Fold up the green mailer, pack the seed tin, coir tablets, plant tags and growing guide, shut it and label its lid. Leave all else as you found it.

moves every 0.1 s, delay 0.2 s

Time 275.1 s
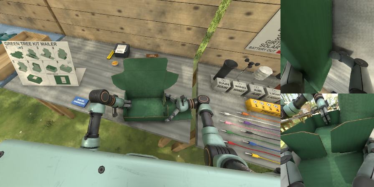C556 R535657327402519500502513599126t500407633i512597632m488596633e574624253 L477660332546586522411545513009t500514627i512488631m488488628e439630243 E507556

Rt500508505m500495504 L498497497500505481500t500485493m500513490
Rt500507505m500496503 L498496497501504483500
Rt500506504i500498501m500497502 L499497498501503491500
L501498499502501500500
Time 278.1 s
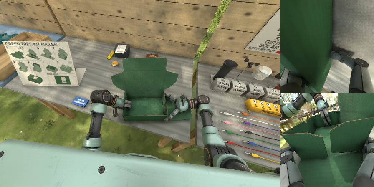C556 R535656328402519500503513599126t500410635i512595633m488595634e574624254 L477662333542588523409541511009t500514625i512487630m488488629e442630243 E507556

hold
Lt500495501i500504499
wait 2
L500513497500502497500t500491498i500507497m500506497
L500510498500501498500t500487496i500510495m500509496
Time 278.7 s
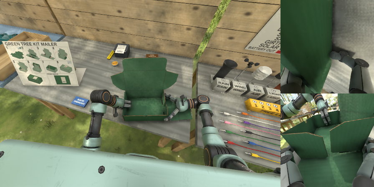C556 R534656328402519500503513599126t500410635i512595633m488595634e573624254 L477662332542588522409541510009t500514626i512487630m488488629e442630243 E507556

L500507498500501498500t500487495i500510495m500509495
L501505498500501498500t500490497i500507497m500507497
L501504498t500497499i500502499m500502499
L501504499t500501500i500499500m500499500
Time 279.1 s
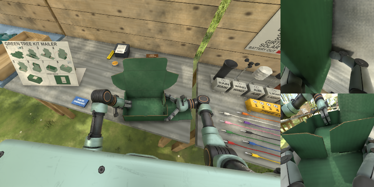C556 R535657328402519500503513599126t500410635i512595633m488594634e574624253 L477662332540589522408539510008t500514626i512489629m488489629e444630243 E507556

L501504499
L500504499500500498500
hold
Lt500499500
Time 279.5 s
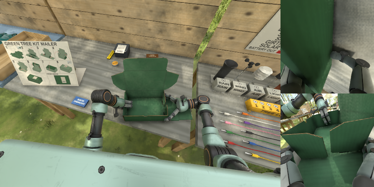C556 R535657327402519500503513599126t500410635i512595633m488594634e574624253 L477662332541588522409540510011t500516626i512487629m488488630e444630242 E507556

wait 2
L499506498
L500509498t500498499
L500512498
L499513498t500497500
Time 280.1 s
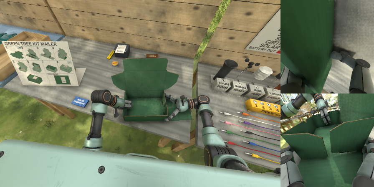C556 R535657327402519500503513599126t500410635i512595633m488594634e574624253 L477662332542588522409540510012t500516626i512487629m488488629e444630242 E507556

L499513498i500501499
Rt500505503i500494504m500493505 L499513498
Lt500496501
hold
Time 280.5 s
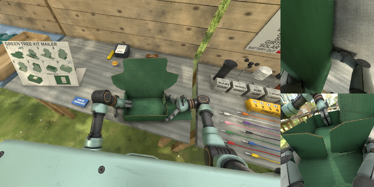C556 R535657328402519500503513599126t500410635i512595633m488594634e574624254 L477663332541588522409540509012t500516625i512486629m488488629e444630243 E507556

hold
L500513498
Rt500506504m500492505 Li500502500
Rt500513507i500490506m500486508 L500512498t500496501
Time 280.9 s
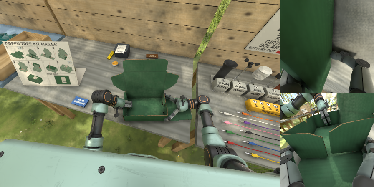C556 R535657328402519500503513599126t500410635i512594634m488594634e574624254 L477663332540589522409539509011t500516625i512486629m488488629e444630243 E507556

Rt500520510i500485509m500481510 L500510498i500503500
Rt500520509 L500508498500501499500
Rt500520509i500485508m500481510 L500506499t500499504i500500501m500500501
Ri500486507m500481510 L500505499501500499500t500501503i500498501m500504501
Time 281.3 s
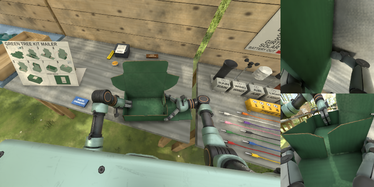C556 R535657328402519500503513599126t500412636i512592635m488593635e574624254 L477662332540589522408539509011t500516626i512487629m488488629e444630243 E507556

Rm500480510 L500504499t500502503
Rt500520509 L500503499500500499500m500505500
Lt500496499i500503499m500502499
hold
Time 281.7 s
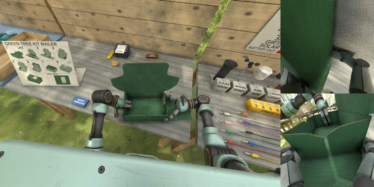C556 R535657327402519500503513599126t500412636i512591636m488593635e574624253 L477662332540589523408539509013t500518629i512485630m488490631e445630242 E507556

Ri500488506 Lt500494498
Li500501500
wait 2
Rt500513506i500493504m500487507 L500502498
Rt500503502i500498501m500497502
Rt500499499i500501499m500501499 L500501498
Rt500498498i500502498m500503498 L500500498
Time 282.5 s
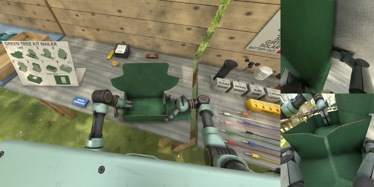C556 R535657327402519500503513599126t500412636i512591636m488593635e574624253 L477662332540589522408539509011t500517629i512488630m488490631e445630242 E507556

Rt500497497i500503498m500504498 L500499499
R499499499t500494495i500508496m500504498 Lt500494497m500503498
R502498499t500489492i500510494m500505497 L500499499t500492497i500502500m500504498
R507496499t500492493m500505496
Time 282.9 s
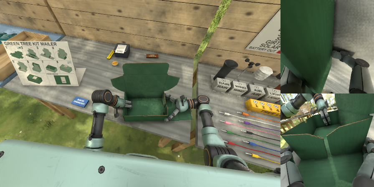C556 R534657327402519500503514599126t500408634i512593634m488597633e574624253 L477662331540589522408539509011t500517630i512488630m488490631e446630242 E507556

R520491499t500495496 Lt500492496i500503499m500506497
R533487499m500501499 L499499499t500492495i500503499m500508496
R540484499500499500500
R538485498 Lt500491495i500504499m500508496
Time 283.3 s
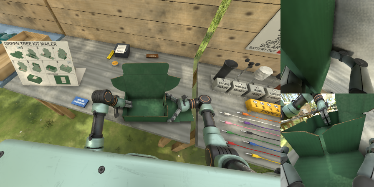C556 R538655327402519500502514599126t500399626i512603628m488602629e576623253 L478662331540589522408539509009t500515630i512489630m488489631e446630242 E507556

R525490499 Li500505498m500509495
R509496499 Lt500491495
Lt500490494i500506497m500510494
hold
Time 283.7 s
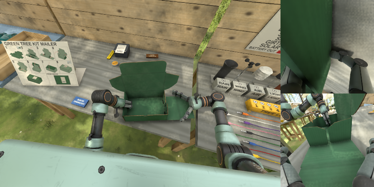C556 R552650326402519499502514599126t500398626i512603628m488603628e585619254 L477662331540589522408539509007t500514629i512489630m488490631e445630242 E507556

Lm500511494
hold
L499499504500501500500
L496499513500504500500
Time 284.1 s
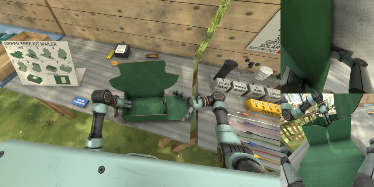C556 R553650326402519499502514599126t500398626i512603628m488603628e586619254 L477662331540589522408539509007t500514629i512489630m488490631e445630242 E507556

L494499520500506500500
L492499522500506500500
L493498522500506499500t500488493i500507497m500512493
L493498522501507499500t500487492i500508496m500513492
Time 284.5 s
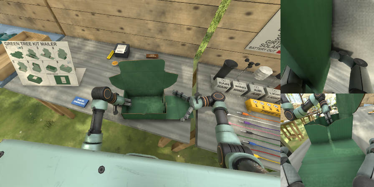C556 R553650326402519499502514599126t500398626i512603628m488603628e585619254 L476662336540589520409538513007t500514629i512489630m488490631e442630248 E507556

L494499521501507499500t500486491i500509496
L494499522500507500500t500486490i500509495m500514491
L495498521500506500500t500485490m500515491
R500499499 L494498522500506499500
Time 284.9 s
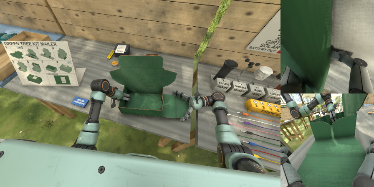C556 R553650326402519499502514599126t500398626i512603628m488603628e585619254 L474662345542589516410539522006t500513629i512489630m488490631e437629259 E507556

L494499522501506499500
L494499522501506499500
L496499516500505499500
L498498508
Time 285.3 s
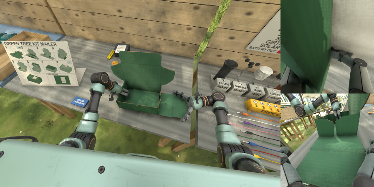C556 R553650326402519499502514599126t500398626i512603628m488603628e585619253 L472662355544589512413538530006t500513629i512490630m488490631e435625270 E507556

hold
hold
R502487498 L500499498501500501500
R504475497 L500500499501500502500
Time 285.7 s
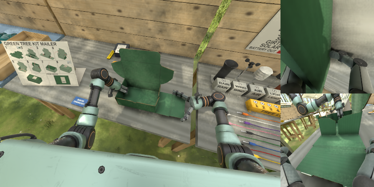C556 R553650326402519499501514599126t500398626i512603628m488603628e586619253 L471662359544589510414539534006t500513629i512490630m488490631e435623275 E507556

R506469497 L501500499501500503500
R505470497 L500499499501500503500
R503480498 L500500499501500503500
R501492499 L500500499501500503500t500485489i500507497
